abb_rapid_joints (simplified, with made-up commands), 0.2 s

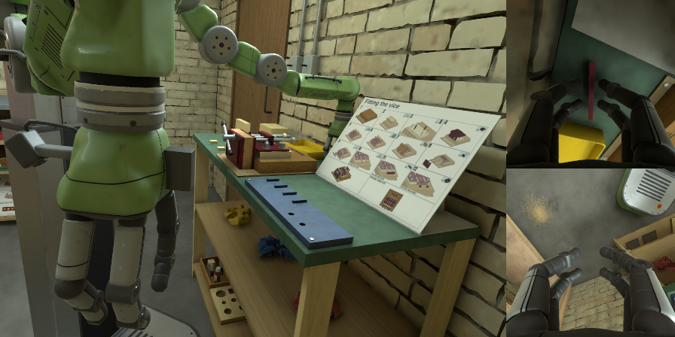R joints 26 -13 77 44 127 139 -9, 469 -384 962, 0 0 -100, -35 94 0, 27, tips 18 -22 147, 18 22 147, -18 22 147, -18 -22 147. L joints 43 39 21 29 34 -107 57, 502 590 877, 0 0 -100, -41 -91 0, 21, tips 18 19 146, 18 -19 146, -18 -19 146, -18 19 146. Torso joints 771. Base. Camera 646 -554 1153, -37 88 -29, 91 40 8
T_ROB_R: MoveAbsJ [25.9,-12.9,76.8,44.4,126.8,139.2,-9.5], v10, fine, tool0;
T_ROB_R: g_MoveTo 27.1;
T_ROB_R: Set_thumb [18.1,-21.6,147.0];
T_ROB_R: Set_index [18.4,21.6,146.6];
T_ROB_R: Set_middle [-18.4,21.7,146.5];
T_ROB_R: Set_ring [-18.4,-21.7,147.0];
T_ROB_L: MoveAbsJ [43.0,38.9,21.0,28.6,34.1,-107.0,56.6], v10, fine, tool0;
T_ROB_L: g_MoveTo 21.3;
T_ROB_L: Set_thumb [18.5,18.5,146.4];
T_ROB_L: Set_index [18.4,-18.8,146.4];
T_ROB_L: Set_middle [-18.4,-18.9,146.4];
T_ROB_L: Set_ring [-18.4,18.9,146.4];
Set_torso [771.5];
Set_base [0.0,0.0,0.0];

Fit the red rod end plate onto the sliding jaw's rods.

T_ROB_R: g_MoveTo 27.3;
T_ROB_R: Set_index [18.4,21.7,146.5];
T_ROB_R: Set_middle [-18.4,22.1,146.5];
T_ROB_R: Set_ring [-18.4,-21.8,147.1];
T_ROB_L: MoveAbsJ [43.0,39.1,20.9,28.5,34.0,-106.9,56.5], v10, fine, tool0;
T_ROB_L: g_MoveTo 17.1;
T_ROB_L: Set_thumb [18.5,15.0,146.4];
T_ROB_L: Set_index [18.4,-15.8,146.4];
T_ROB_L: Set_middle [-18.4,-15.9,146.4];
T_ROB_L: Set_ring [-18.4,15.9,146.3];
Set_base [-0.1,0.0,0.0];
